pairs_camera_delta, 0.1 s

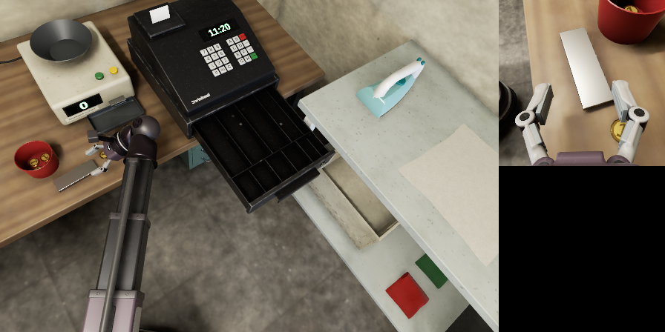R -443 -9 897, -86 46 22, -39 -87 30, 54. Camera 1716, 14 -43 -89

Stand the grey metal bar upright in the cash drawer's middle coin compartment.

position x=-20 y=-11 z=-1 rotation rx=-2.8 ry=-0.3 rz=-2.0
